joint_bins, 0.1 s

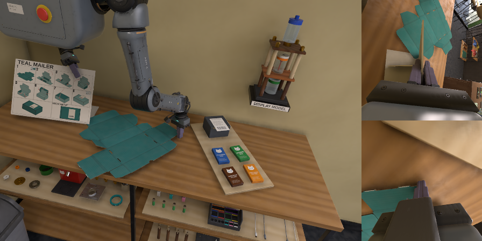R joints -6 10 11 71 -14 -68 29, 341 -402 14, -4 -9 -99, -45 -89 10, 0. L joints 43 53 -70 89 -70 17 -137, 354 212 237, -31 -61 -73, -87 -13 47, 12. Torso joints 681. Base. Camera -681 -597 836, 81 16 -57, 26 -96 10

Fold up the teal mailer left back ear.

128 128 128 128 128 128 128 0 125 131 129 126 131 133 125 0 128 128 128 128
